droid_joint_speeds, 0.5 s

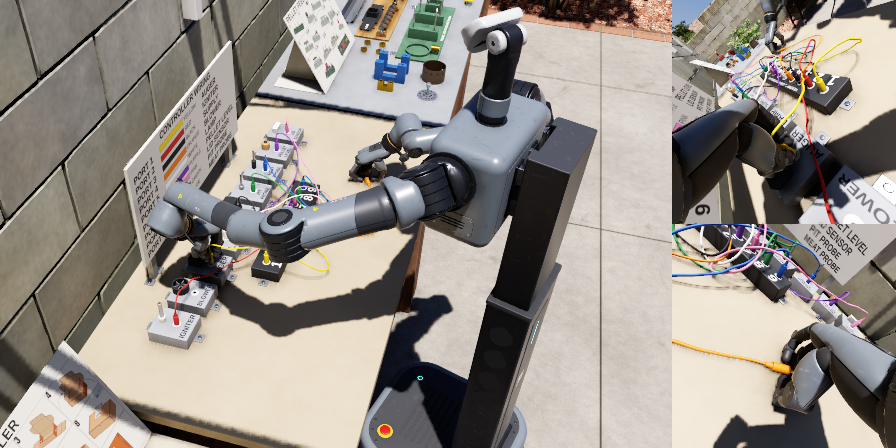R joints -7 56 -29 119 31 -43 19, 464 -248 -1, 2 2 -100, 90 43 2, 9, tips 17 28 107, 26 64 109, 6 44 74, -13 41 66. L joints 55 59 -62 62 123 -72 -89, 599 314 69, 0 -3 -100, 1 100 -3, 3, tips 17 -35 123, 24 -55 124, 6 -53 123, -14 -43 57. Torso joints 744. Base. Camera -343 1288 1361, 38 -64 -66, -85 -53 3

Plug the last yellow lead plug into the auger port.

[0.01, -0.01, 0.00, 0.00, 0.00, -0.01, 0.00, 0.90, 0.000, 0.000, 0.000, 0.000, 0.000, 0.000, 0.000, 0.000, 0.000, 0.000, 0.000, 0.000, -0.03, -0.06, 0.01, -0.09, -0.02, 0.00, -0.06, 1.00, 0.000, -0.002, 0.000, -0.001, 0.002, -0.001, 0.000, 0.000, 0.000, 0.000, 0.000, 0.000, 0.000, 0.000, 0.000, 0.000]
